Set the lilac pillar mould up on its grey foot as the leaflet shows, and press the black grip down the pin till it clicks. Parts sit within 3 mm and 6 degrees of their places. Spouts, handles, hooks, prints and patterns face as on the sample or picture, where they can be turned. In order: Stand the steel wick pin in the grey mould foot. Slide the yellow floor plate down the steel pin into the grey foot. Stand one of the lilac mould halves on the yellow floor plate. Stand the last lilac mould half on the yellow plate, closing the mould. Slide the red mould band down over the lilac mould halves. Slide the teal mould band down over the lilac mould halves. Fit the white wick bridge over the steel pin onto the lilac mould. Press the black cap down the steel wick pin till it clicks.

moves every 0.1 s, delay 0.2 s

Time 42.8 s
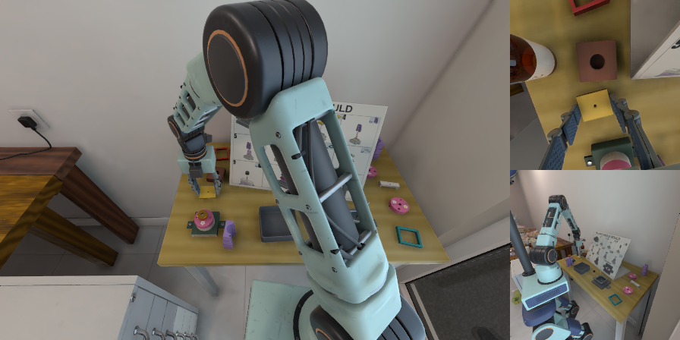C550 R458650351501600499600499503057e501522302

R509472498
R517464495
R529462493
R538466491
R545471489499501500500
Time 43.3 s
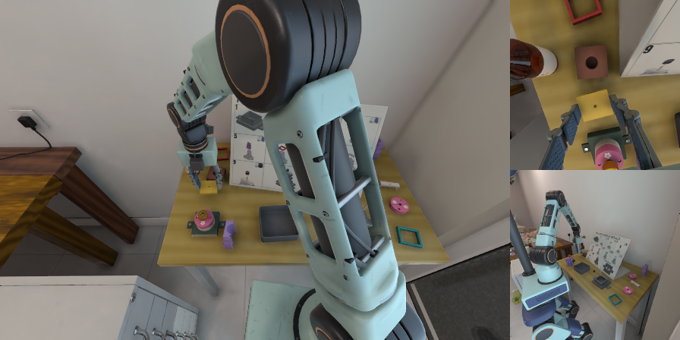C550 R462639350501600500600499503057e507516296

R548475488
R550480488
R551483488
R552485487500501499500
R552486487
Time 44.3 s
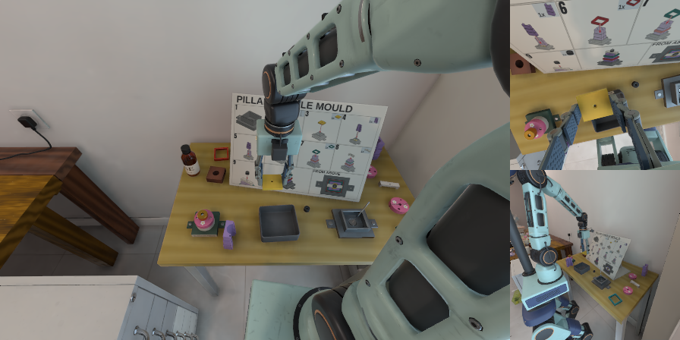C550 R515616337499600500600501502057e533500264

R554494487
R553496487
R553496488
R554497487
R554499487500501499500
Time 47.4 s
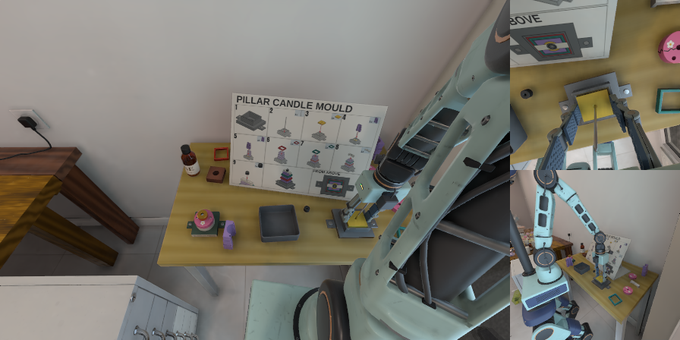C550 R576642321500600499600500500057e543503278

hold
R500499500
R500494500
R500486500
R500474500
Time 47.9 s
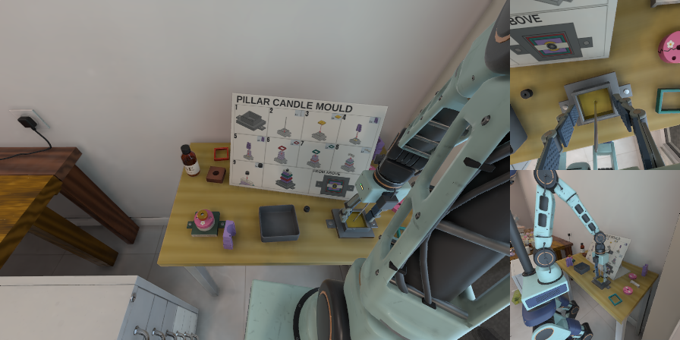C550 R576642321500600499600500500069e543503278

R500464500
R500456500
R500453500
R496462499500497500500
R489473498499494500500
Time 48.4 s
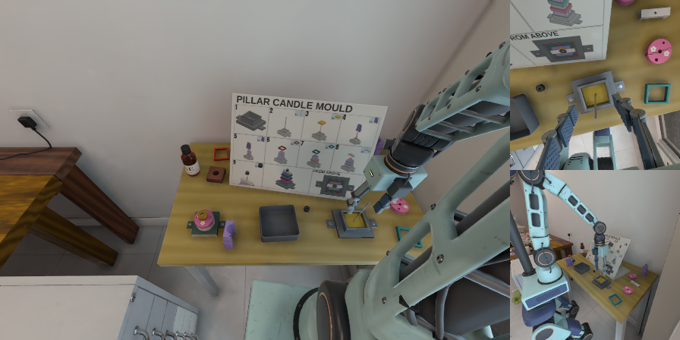C550 R576629321500600499600500500069e541500264

R477482497499489500500
R466489496500485500500
R459494495500483500500
R460497494500484501500e504502480
R476499497500490501500e509502488
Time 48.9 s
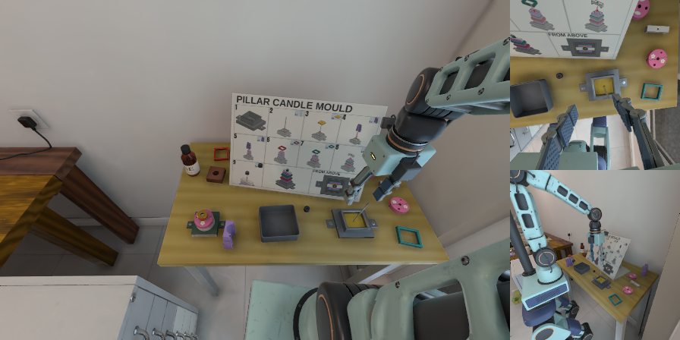C551 R569613320501600499599500513069e539499248

R492500499e511501496
Re511501499
Re512501499
R500500500e513502498
Re514502498
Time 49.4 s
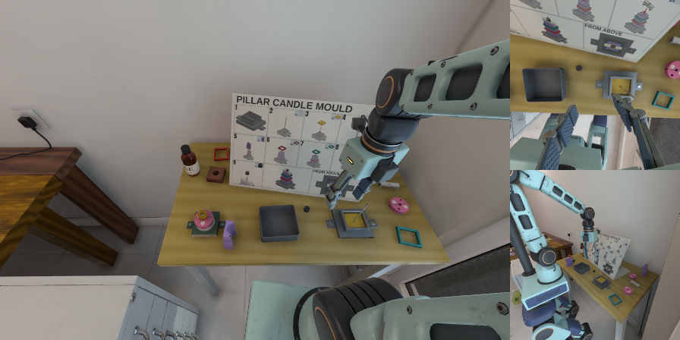C550 R556611318501600499595500531069e543500242

Re515503498
Re517503498
Re518504498
Re519504498
Re521505498
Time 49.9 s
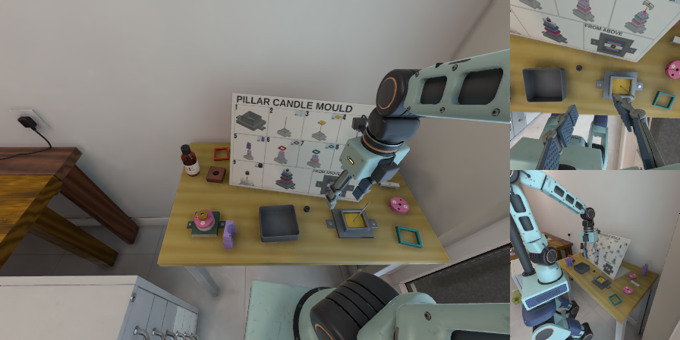C550 R556611318500600499595500531069e551501240

Re523507498
Re525508499
Re527509499
Re529511500
Re530513501
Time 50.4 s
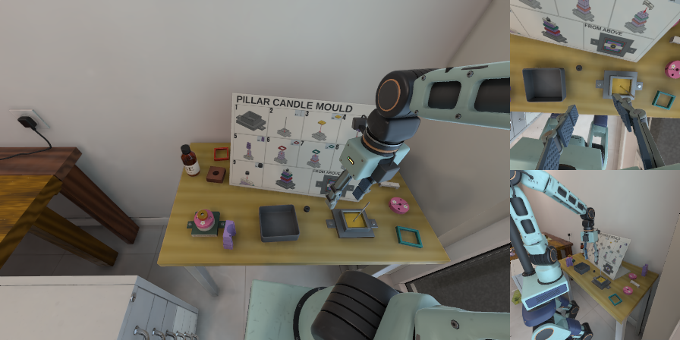C550 R556611318500600499595500531069e563505239

Re531514502
Re532516503
Re533518504
R498501500500499501495e531519506
R483500498500493501500e520513510
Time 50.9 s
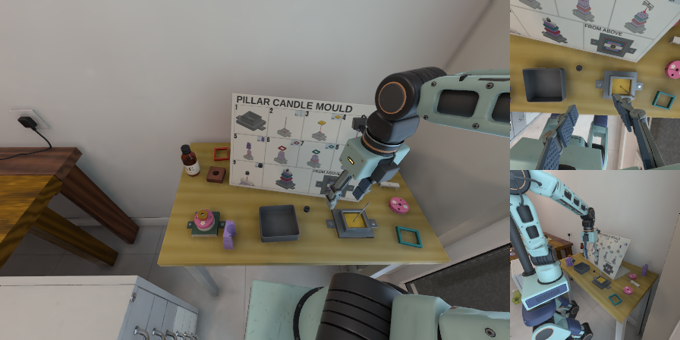C550 R556611318501600500595500531069e580512240

R466500495500486500500e506503515
R457501494500482499500e498497519
R457502494500482500500e495495522
R457502494499482501500e493494524
R456503494499482501500e490493525
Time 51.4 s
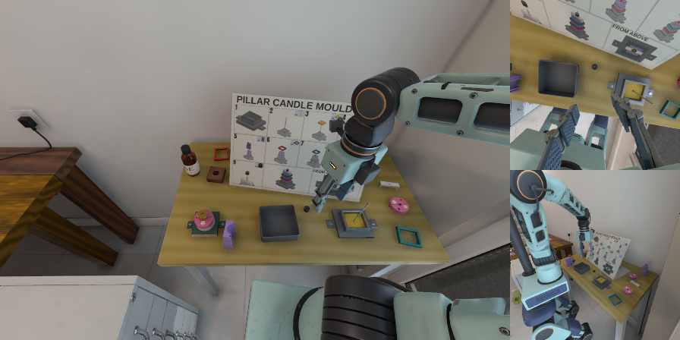C550 R546611317501600500590500545064e589516246

R456504494500482501500e487492526
R457504494500482501500e484491525
R457505494500482501500e479490525
R457506495500482501500e475490524
R457507495500482501500e471490523
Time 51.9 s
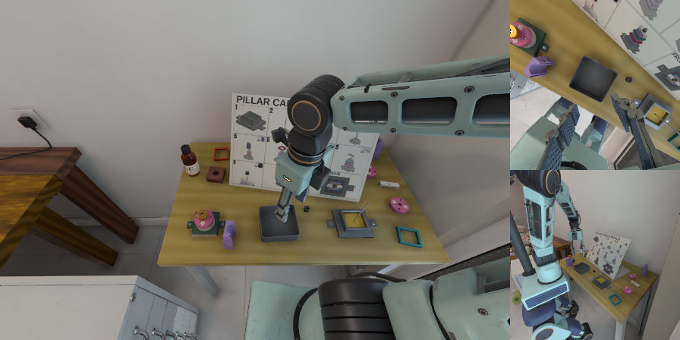C550 R520613314501600499566500575064e581512260

R457508494499482501500e467490521
R457509494500482501500e463490517
R459511495500482502500e461491514
R463513495500483502500e464494515
R467516496500485501500e466497515
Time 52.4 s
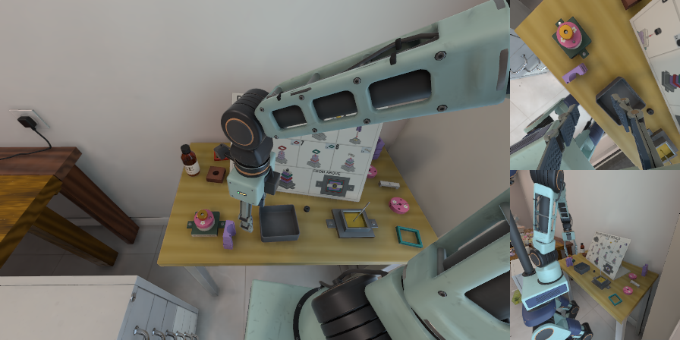C551 R497617310502600499537500593064e562505272

R477515498500489501500e475500512
R488512499500492501500e486501509
R496507500
R499503500
hold
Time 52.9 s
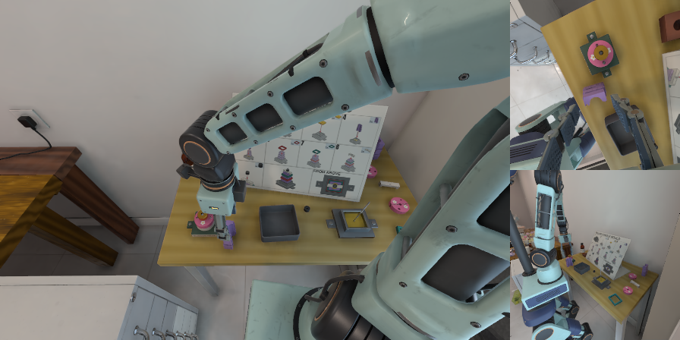C550 R482625309501600499513501599064e546504279

hold
R500505500
R500510500500499500500
R500515500
R500517500
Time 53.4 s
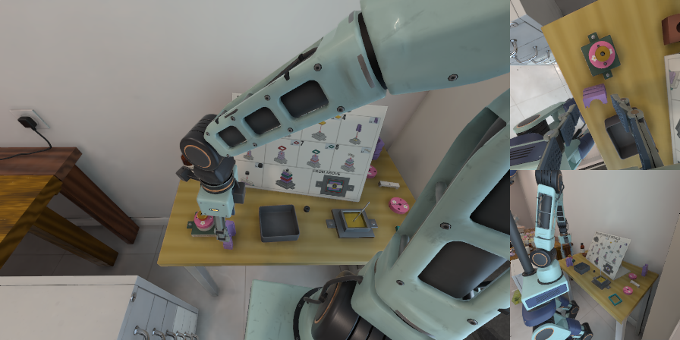C550 R482626309500600499512501599064e545504280

R500515500501500500500
R500512500
hold
hold
R500500500
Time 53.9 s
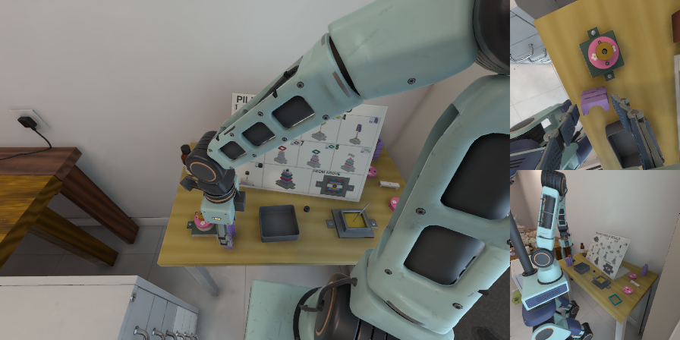C550 R482634309500600500511500599064e542505285

R500500500500500500480
hold
hold
hold
hold
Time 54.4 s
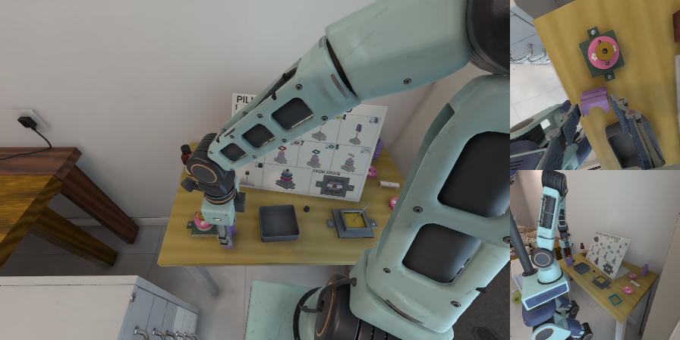C550 R482635308500600500511500599054e542506286

hold
R500500500500500500496
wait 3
R500494500500501500500
R501486500500503500500
R504478501500506500500e501490470
R507474501500509500500e506491468
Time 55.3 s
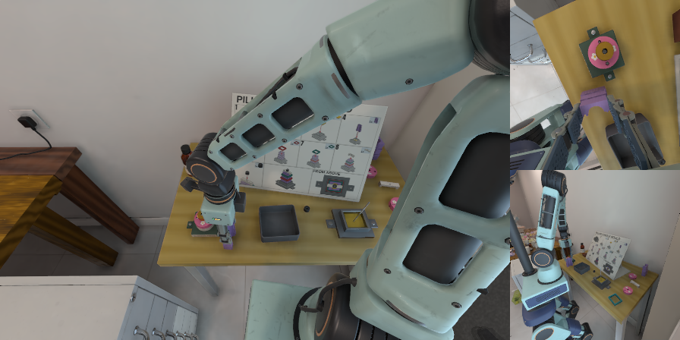C550 R482635308500600500511500599047e542505284

R511472501500511500500e522498482
R519471503499513500500e541506498
R526470505499515500500e549510500
R532472506500517500500e549512494
R538474506500518500500e548513488
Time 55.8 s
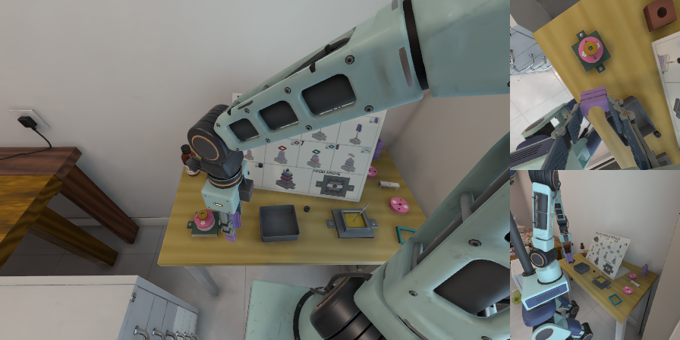C550 R487620309500600500529500596047e553503274

R544476507500519499500e545514483
R547479508500519499500e540515478
R547483508500519499500e533515476
R548485508499519499500e528514474
R548487508499519499500e523512473
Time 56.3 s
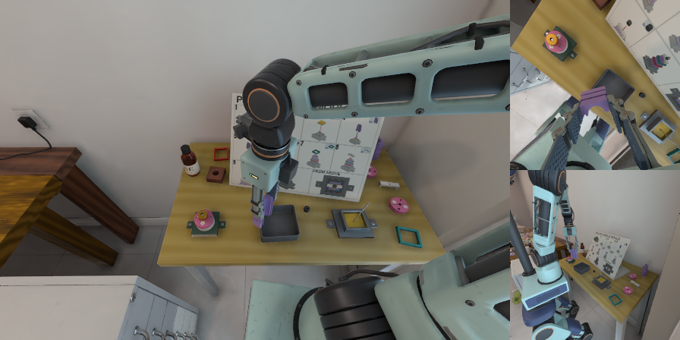C550 R508606313500600500559500580047e579511266

R549489508500519499500e519511472
R549491508500519499500e514510473
R549492508500519499500e510509475
R550493509500519499500e507507477
R550494509500519499500e504505480
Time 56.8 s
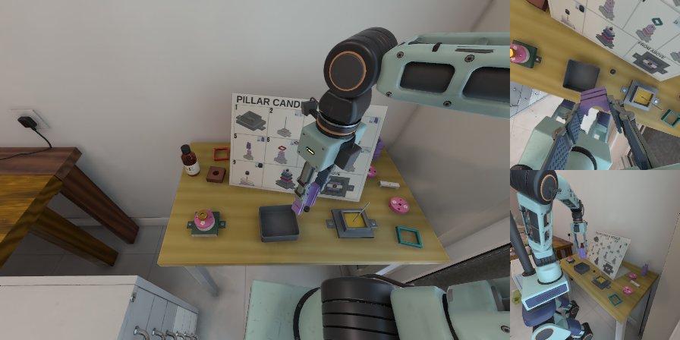C550 R534599317500600500584500554047e591518251

R550496508500519499500e501504482
R550498508500519499500e500502485
R548500508500518499500e499501490
R544502508500517499500e498500494
R534504506500513499500
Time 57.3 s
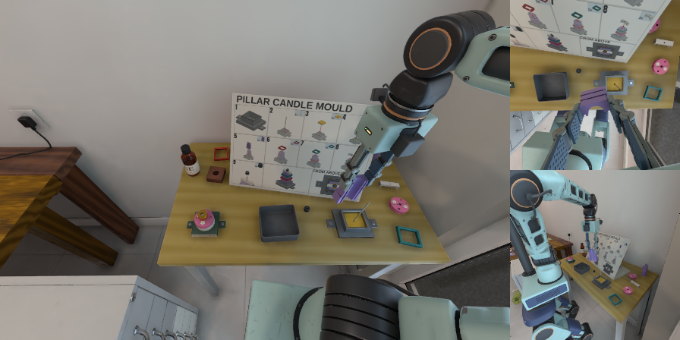C550 R558596321500600500597500525047e594521239

R520505503500508499500
R510504502500504499500
hold
hold
hold
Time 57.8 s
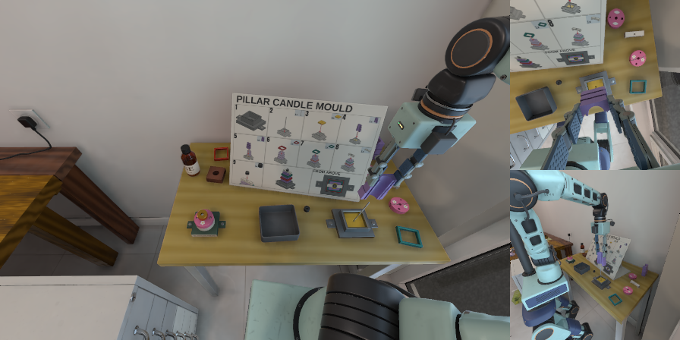C550 R577597323500600499600500501047e593521238

R500506500
R500515500
R499527500e506504503
R499537501e509506506
R500543500e508506508
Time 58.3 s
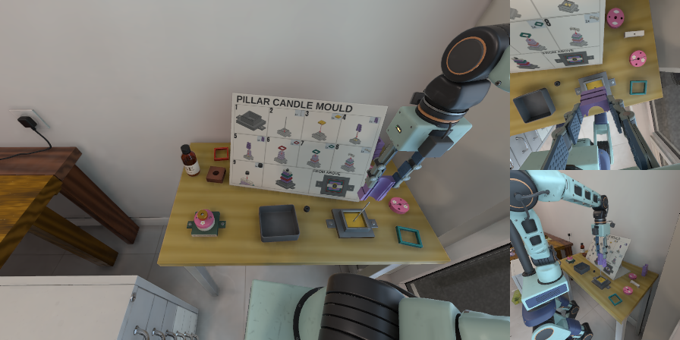C550 R577601324501600499600499501047e593521238

R500543500e508505509
R500535500
R500526500
R500517499
R500511500
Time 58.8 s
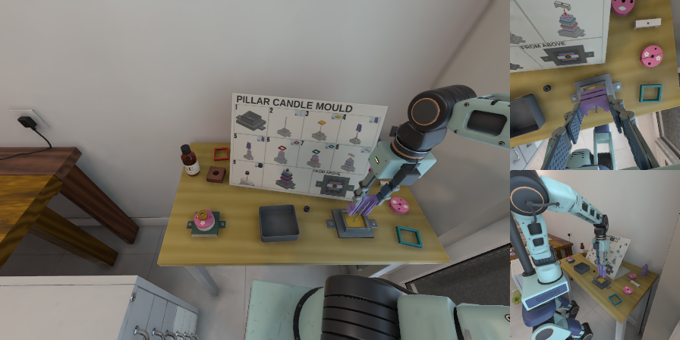C550 R576622324500600499600500501047e597524244

R500509500
R500507500
R500504500
hold
hold
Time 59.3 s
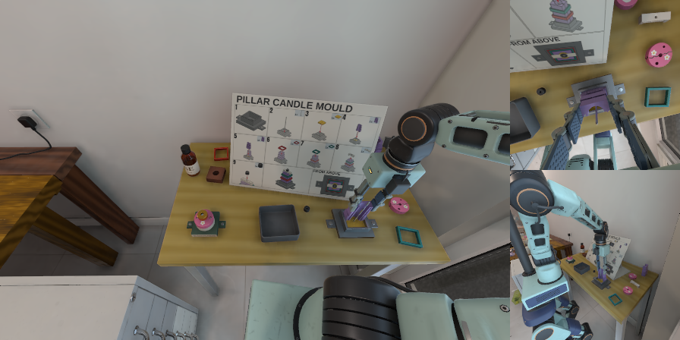C550 R576629323500600499600500501047e598524246

R500500500500500500512
hold
hold
hold
R500497500
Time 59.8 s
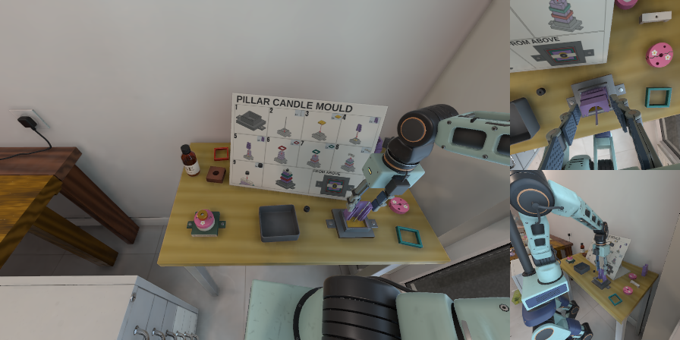C550 R576629323500600500600500501059e598524246

R500491500
R500481500e498499492
R500470500e496498489
R501468502500498500500e496497491
R502475506500495500500e500500498
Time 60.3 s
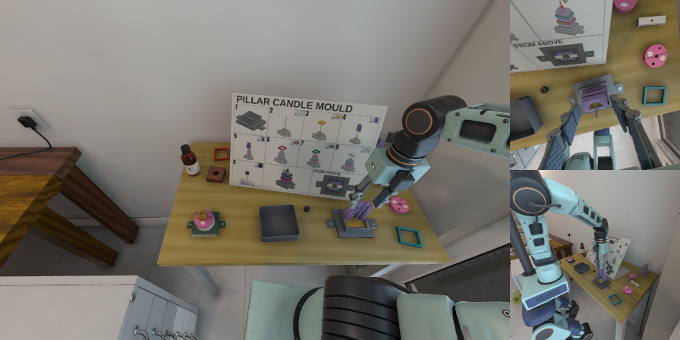C550 R576623323501600500600499501059e598524244

R509485512500491500500
R517495519499486500500
R523500523499483500500
R526502524500482500500
R527502523501482500505
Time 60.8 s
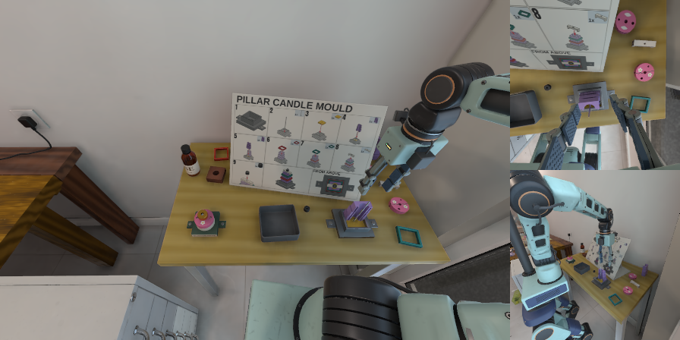C550 R581614329501600500599500515059e599525245

R525503524501482500500e517520519
R524503526500482499500e516520522
R524503527500482499500
R523503528500482499500
R521503528501482499500
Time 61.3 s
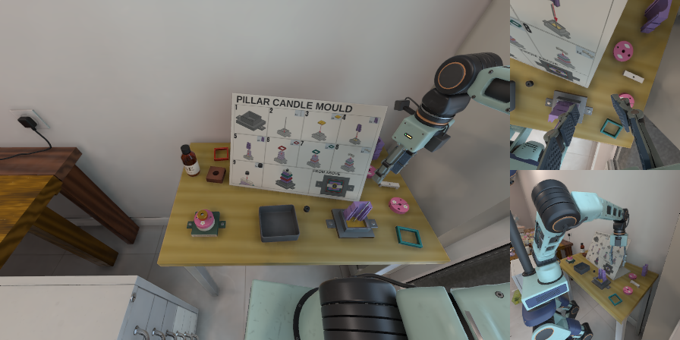C550 R594615342500600499588501547064e609536256

R520504528501482499500
R520504529501482499500
R519504531501482499500
R517504530500482499500
R516504532500481500500
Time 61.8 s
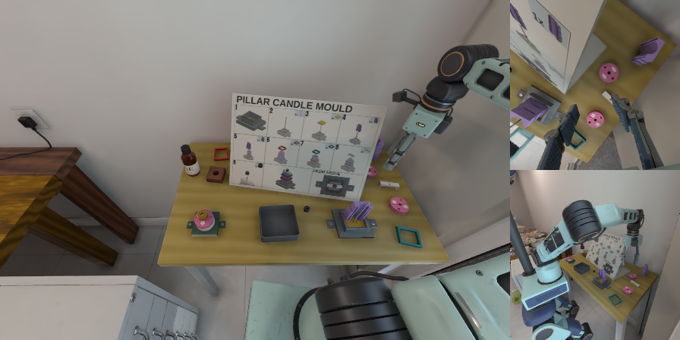C550 R607617360500600500564501577064e613545271

R515504532501482500500
R513504532501482499500
R512504533501482499500
R511505534501482499500
R510506535501481499500
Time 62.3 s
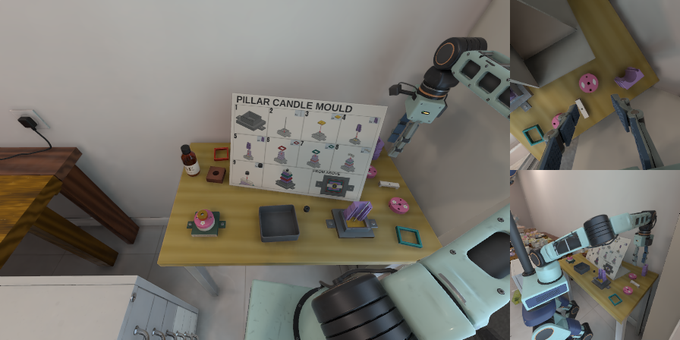C550 R616619377499600499533501594064e611554289

R507506534501482499500
R505507533501483499500
R503508527501485499500
R500509517501489499500
R500507509501494499500
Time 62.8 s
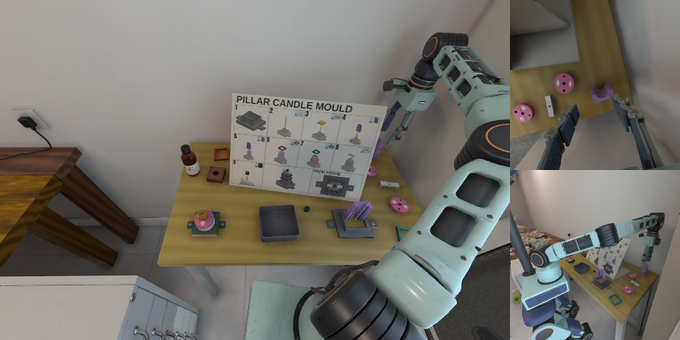C551 R620623395499600499499501600064e602563310

hold
hold
hold
hold
hold
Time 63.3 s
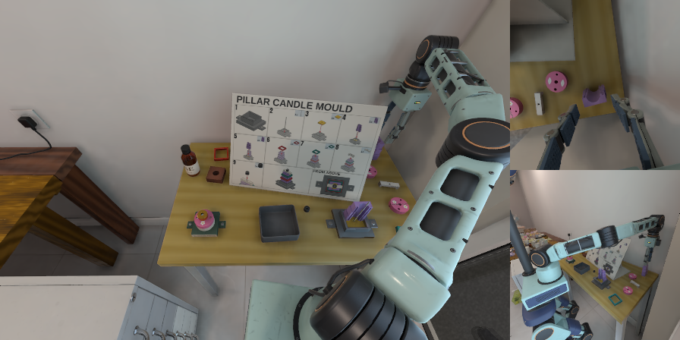C550 R620625399500600500491500600064e598566315

R499505500
R499510500
R500515500e502501498
R500517500
R500515500
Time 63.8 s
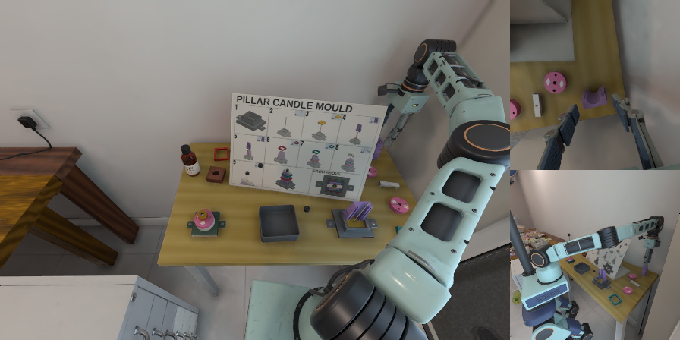C550 R620627399500600500492500600064e599567314

R501512500
hold
R500501500
R500500500500500500479
hold
